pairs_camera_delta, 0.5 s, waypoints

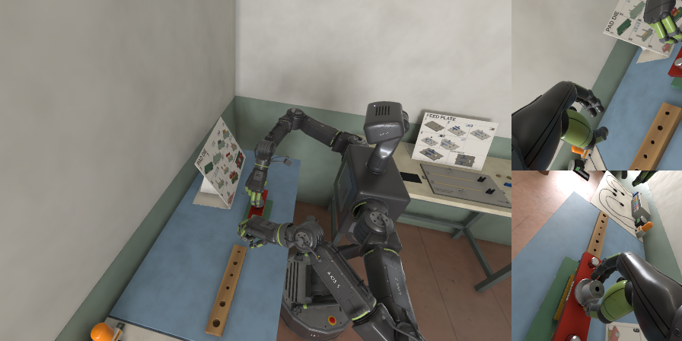R 12 122 1025, -4 75 66, -36 60 -71, 38, tips 15 20 124, 24 73 125, 7 73 125, -10 40 66, -21 39 60. L -24 220 743, -49 67 56, 67 70 -25, 24, tips 15 -27 124, 24 -66 125, 6 -67 125, -10 -41 66, -21 -39 60. Base. Camera 1758, 6 -75 -66

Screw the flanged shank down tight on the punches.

R: position x=+0 y=+1 z=-1 rotation rx=+2.3 ry=-40.9 rz=-35.6 thumb thumb_x=+0 thumb_y=+0 thumb_z=+0 index index_x=+0 index_y=+0 index_z=+0 middle middle_x=+0 middle_y=+0 middle_z=+0 ring ring_x=+0 ring_y=+0 ring_z=+0 little little_x=+0 little_y=+0 little_z=+0 | L: position x=+0 y=+0 z=+0 grip=-1 thumb thumb_x=+0 thumb_y=+0 thumb_z=+0 index index_x=+0 index_y=+0 index_z=+0 middle middle_x=+0 middle_y=-1 middle_z=+0 ring ring_x=+0 ring_y=+0 ring_z=-1 little little_x=+0 little_y=+0 little_z=+0 | base forward=+0 left=+0 turn_left=+0.0
